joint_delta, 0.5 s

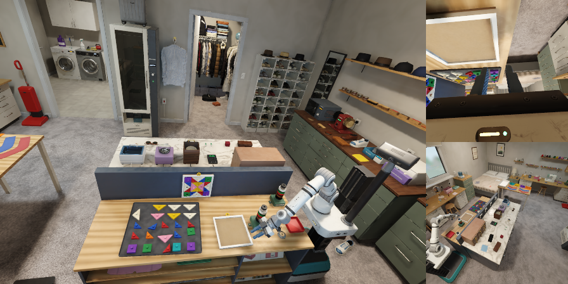R joints -23 39 92 -72 16 86, 760 239 124, 72 3 -69, -4 100 0, 30. Torso joints 438. Base. Camera 1284 911 1255, -20 -82 -53, -98 16 13

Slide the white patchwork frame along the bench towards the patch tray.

R500498498512501488500 T447 B500500500
